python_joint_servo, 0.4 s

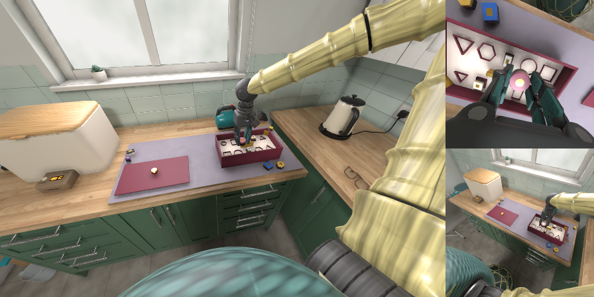R joints 152 40 19 120 -57 -56 45, 623 -310 134, 0 -1 -100, 9 100 -1, 35. Torso joints 637. Base. Head -20 42. Camera 128 -29 582, 70 -26 -67, -35 -94 0
arm.servo_j([2.657, 0.703, 0.329, 2.090, -0.995, -0.981, 0.791])
arm.gripper.move(0.035)
torso.move(0.637)
base.move(0.000, 0.000, 0.000)
head.move(-0.354, 0.736)

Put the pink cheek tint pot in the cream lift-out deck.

arm.servo_j([2.664, 0.680, 0.338, 2.127, -0.983, -0.957, 0.880])
arm.gripper.move(0.026)
torso.move(0.638)
